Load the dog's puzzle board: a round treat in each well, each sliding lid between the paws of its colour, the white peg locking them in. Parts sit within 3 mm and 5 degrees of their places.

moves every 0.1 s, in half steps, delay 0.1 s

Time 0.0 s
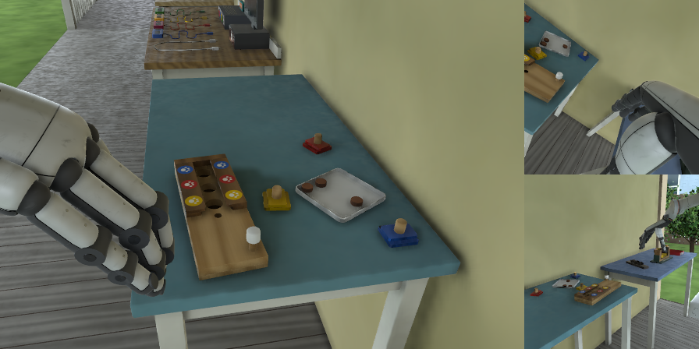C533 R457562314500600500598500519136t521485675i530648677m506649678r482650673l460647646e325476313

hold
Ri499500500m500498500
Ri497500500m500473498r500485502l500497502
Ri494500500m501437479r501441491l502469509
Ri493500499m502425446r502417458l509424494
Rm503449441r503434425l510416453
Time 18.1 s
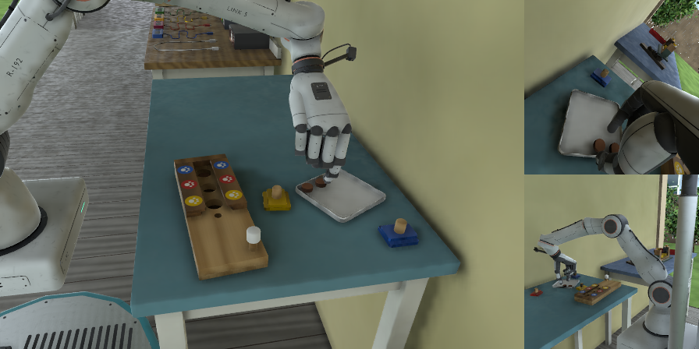C533 R534608432499600500528500404021t521537677i522596678m509562605r486557594l470556585e428517423

hold
R500496494496500498500
R502496490489500497500
R502496484485500495500
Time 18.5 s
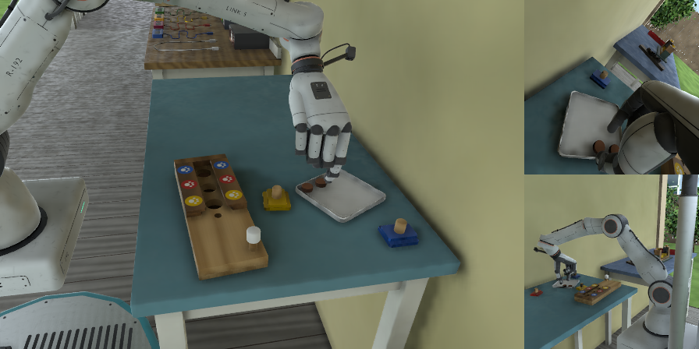C533 R535607431500600498528498404021t521537677i522596678m509562605r486557594l470556585e428517423

R503498480480498494500
R505500479479500492500
R502504482480500494500
R502508487
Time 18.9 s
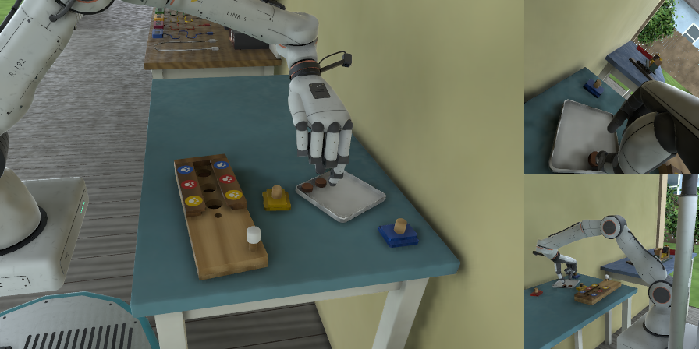C533 R536607427505599484528483406021t521537677i522596678m509562605r486557594l470556585e429518425

R500512494496500498500
R504510493
R510504490
R513500485
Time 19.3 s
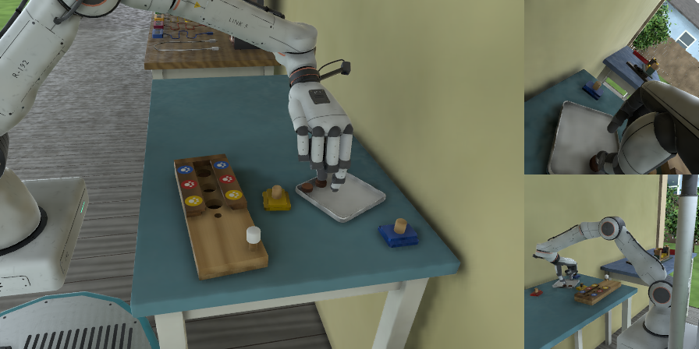C533 R537609425506598480528479406021t521537677i522596678m509562605r486557594l470556585e430520426

R516500482
R517500481
R516498482
R509490489
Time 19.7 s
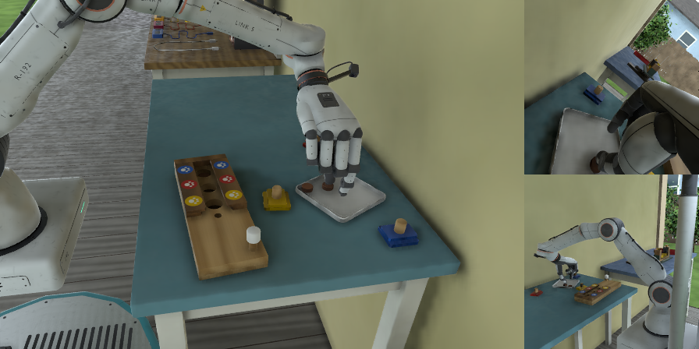C533 R541610422505598480528480406020t521537676i522596678m509562605r486557594l470556585e432521425

R501484499500500500500
R496484507507500502500
R493490515515500505500
R491496520521500505500
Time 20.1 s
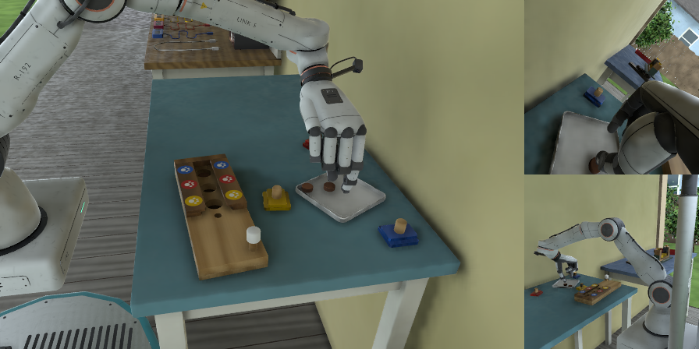C533 R541607422504599484529483406021t521537676i522596678m509562605r486557594l470556585e432521425

R492498521522500506500
R493500515518500505500
R494500511514500503500
R494500506
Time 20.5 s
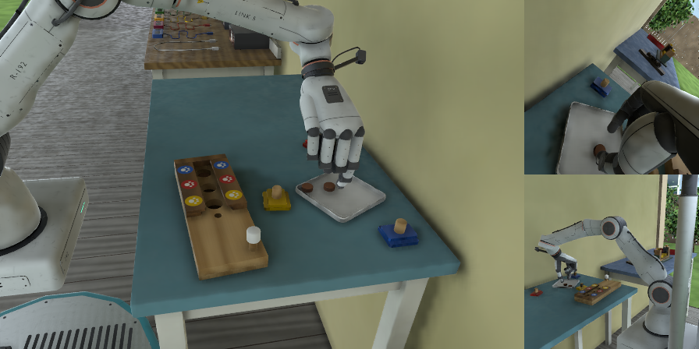C533 R540608427500600498529498404021t521537676i522596678m509562605r486557594l470556585e431520423

hold
hold
hold
R496506498t500505500i499496500
R492516500
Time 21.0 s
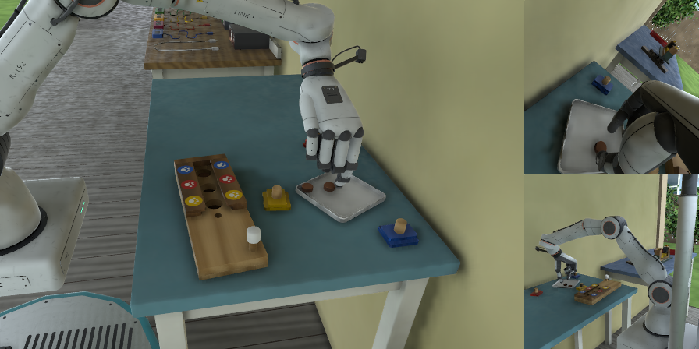C533 R539608428500600500529500404020t521537676i522596678m509562605r486557594l470556585e431519422

R493520501t501500500i500499500
R497518500t501503499i501496499m500500499r500500499l500500499
R499518499501500501500t500501500i500498500m500500501r499500500
R499516499t500502500i500497500m499500500r500500499
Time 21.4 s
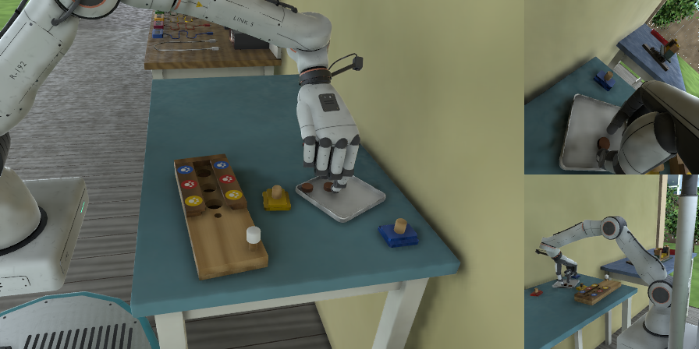C533 R538613428499600500529500404014t522542676i522592678m509562605r486557594l469556584e431519423

Rt500505499i500495499m500500497r500500497l501500497
Rt500509498i501491498m500499495r500500496l501501496
Rt499499501i499501501m500500502r500500502l501500501
Rt499495501i499504501m500500503r500500503l500500503
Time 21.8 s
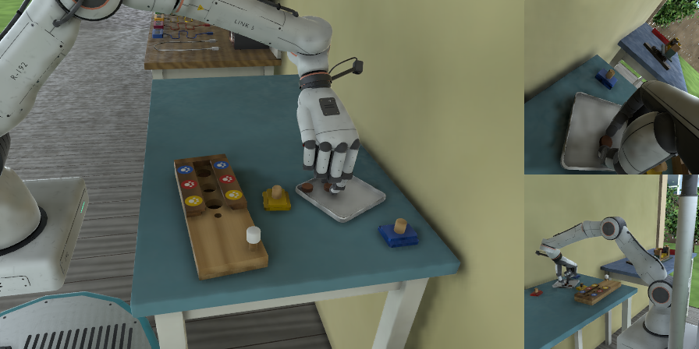C533 R538614428499600500529500404006t522546675i522587677m509561602r486557590l470556581e432520423

Rt500497501i499503501m500501503
Rt500505499i500497499m500501499r500500499l500500499
Rt501509498i501492498m500500495r500500496l501500496
Rt501510498i501491498r500500496
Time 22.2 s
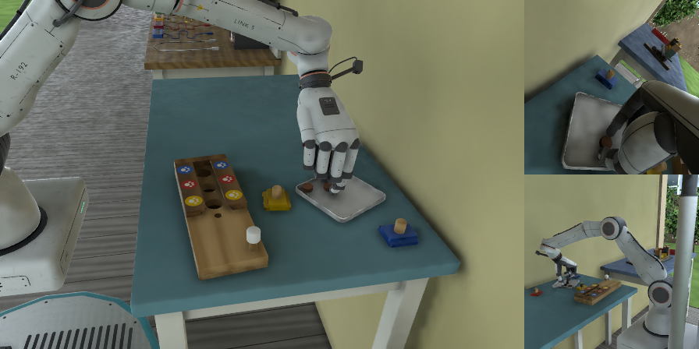C533 R538614428499600500529500404008t521545676i522587677m509562604r486557593l470556583e432520423

Rm500500495r500500496l501501496
Rm500500496r500500496l501501496
Rt500508498i501493498m500500496r500501496
Rm500500496r500501496l500501497
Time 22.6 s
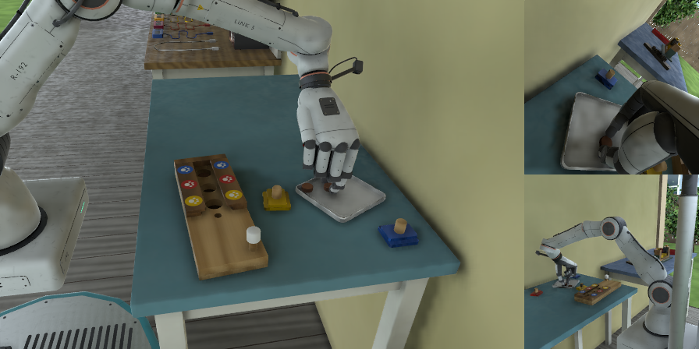C533 R538614428499600500529500404005t522547676i522585677m509562598r486557587l470557578e432520423

Ri501493498m500500496r500501496l500501497
R499498499t501508498m500500496r499501496l500501497
R496486498m500500496r499501497l500501497
R490468498
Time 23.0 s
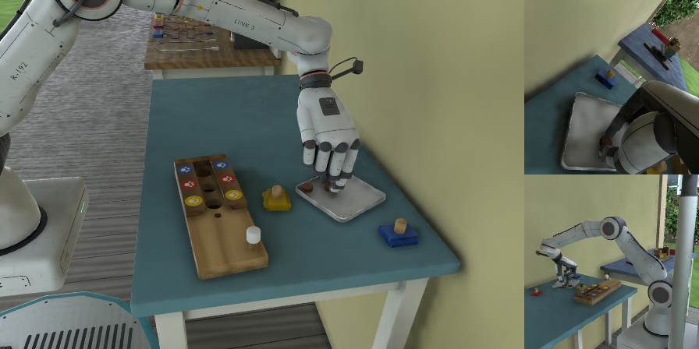C533 R538614428499600500529500404004t521548676i522585677m509562592r486558582l470558574e432520423

R468452495i501493498m500501497r500502498l500501499
R441446490
R418456487
R406470485
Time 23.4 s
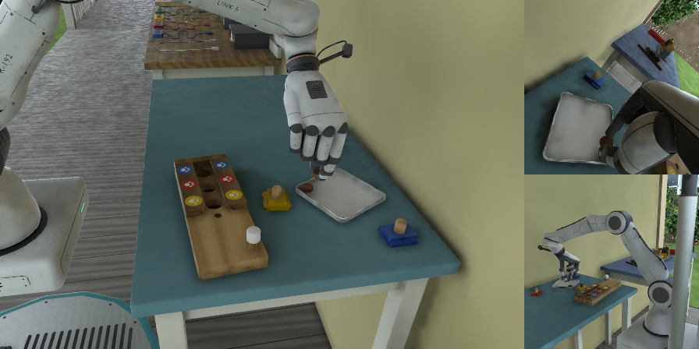C533 R529604427500600500529500404004t521548676i522584677m510563589r486560580l469559572e424513420

R396482483499498501500
R393490483
R393496483
R396498483
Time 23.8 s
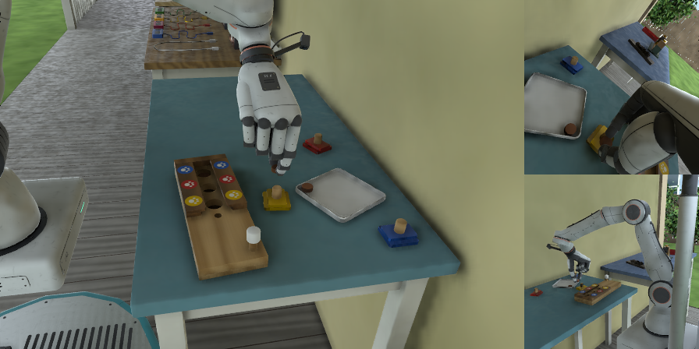C533 R507601424500600500530500405004t521548676i522584677m510563589r486560580l469559572e405502414

R394498485
R396500483
R404510484500500503500
R421522487
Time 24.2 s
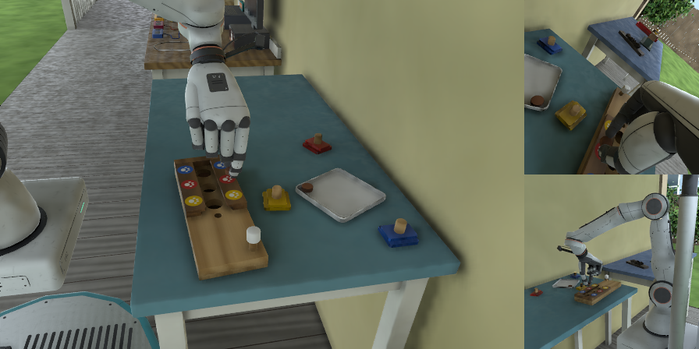C533 R484601420501600500530500405004t521548676i522584677m510563589r486560580l469559572e387497407

R451530492
R480532497
R496520498
hold
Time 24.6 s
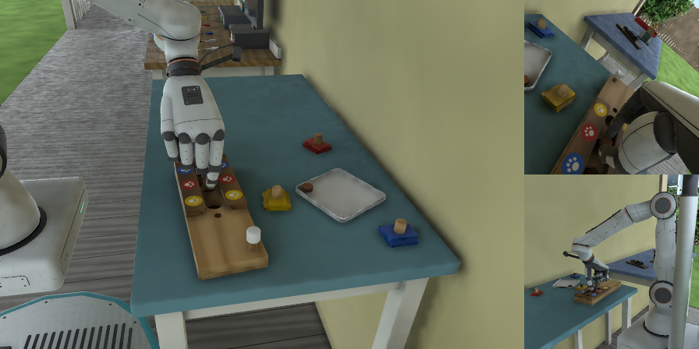C533 R475607419500600500530500405004t521548676i522584677m510563589r486560580l469559572e380496404

R499498499500500500500
hold
R501500499t502506499i501495499m500501500r500501499
R501502499t500502500i500498500m500501500
R500504497t500499500i500501500m500499500r500499500
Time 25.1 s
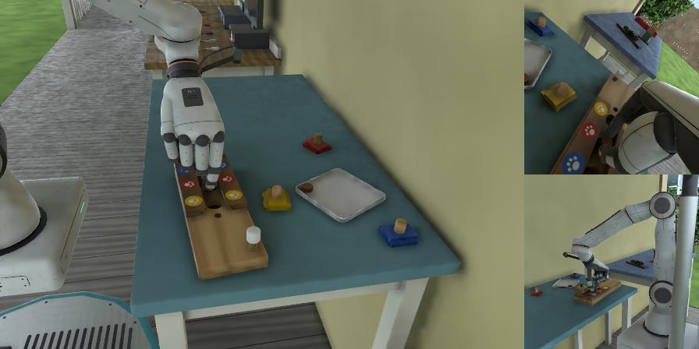C533 R475607419500600500530500405004t522548676i522585677m510564589r486560580l469559572e380496404

R499504499t500498500m500499500r500499500
Rt500498499i500502499
Rt500498500i500502500
R501496499t500494500i500506500m500500503r500500502l500499502
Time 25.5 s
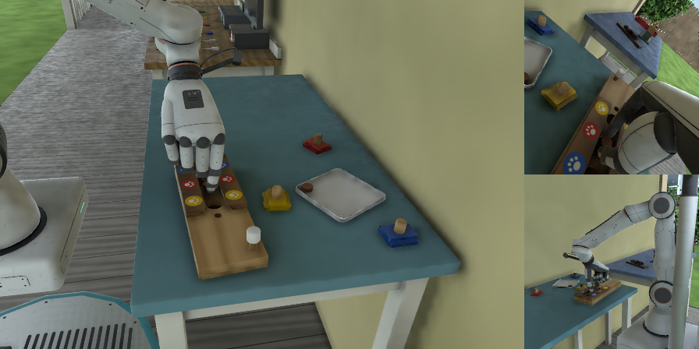C533 R475608419500600500530500405007t521546676i522586677m510563589r486560580l469559572e381496404

R501484499t500493501i499507501m500499507r500499502l500500504
R506470500m500499505r500498508l500499505
R528462503t500497500i499503500m499499509r500499506l502496506
R556464507t500498500m499500506r500499504l502496505
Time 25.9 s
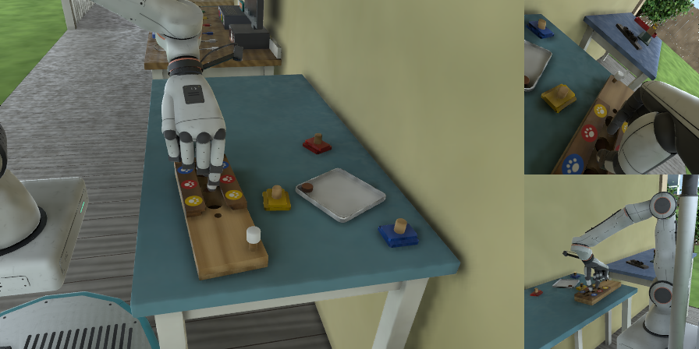C533 R476605419500600500530500405017t521539677i522594678m510562594r486558584l469559576e380496404

R580474512i500501500m499501506r500500503l501499505
R594484515m500500503r499500503
R599490514m500500503r499500503l500500502
R599492514m500500503r500500503l500500502
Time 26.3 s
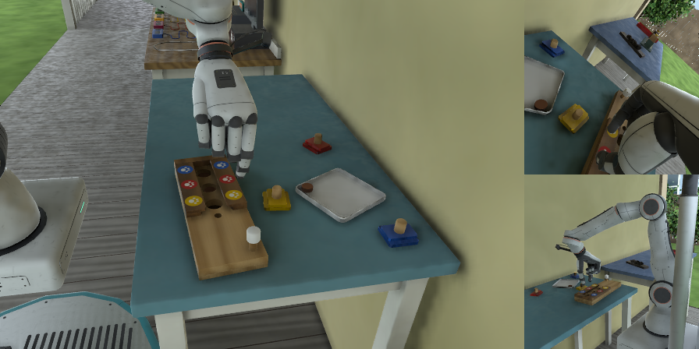C533 R492599421499600500530500405020t521538677i522596678m509562602r486558590l470556583e392498409

R599502514500502497500m500501503r500500503
R593514513
R583530512
R569538509
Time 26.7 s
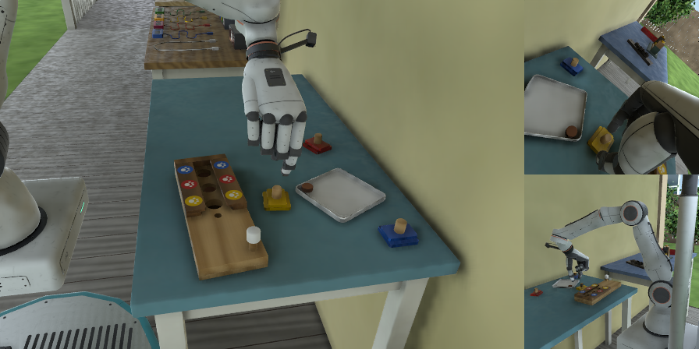C533 R514600425498600499529500404020t521537677i522596678m509562605r486557593l470556585e410504416

R551534507
R531522504
R513510502
hold
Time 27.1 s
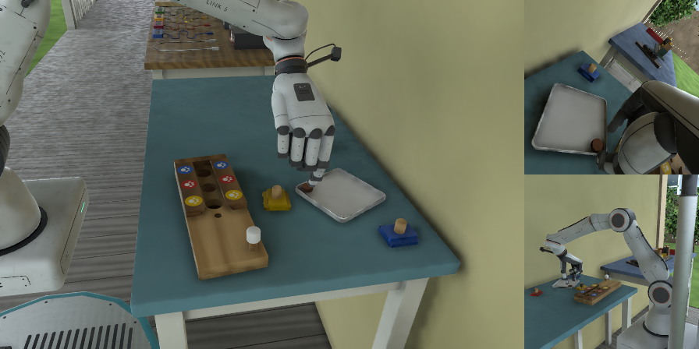C533 R526607427498600499529500404020t521537677i522596678m509562605r486557593l470556585e421511420

hold
hold
R500498494496500498500
R503498489489500497500
